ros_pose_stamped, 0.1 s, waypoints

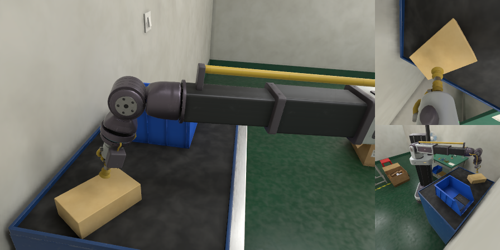R 478 733 97, 17 29 -94, -17 -93 -31, 40. Camera -29 873 510, 71 -50 -50, -56 -83 2
pose: {position: {x: 0.4777, y: 0.7333, z: 0.0967}, orientation: {x: -0.981, y: 0.097, z: -0.070, w: 0.153}}
gripper: {position: 0.0400}

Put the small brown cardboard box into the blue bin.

pose: {position: {x: 0.4826, y: 0.7404, z: 0.0854}, orientation: {x: -0.991, y: 0.099, z: -0.037, w: 0.081}}
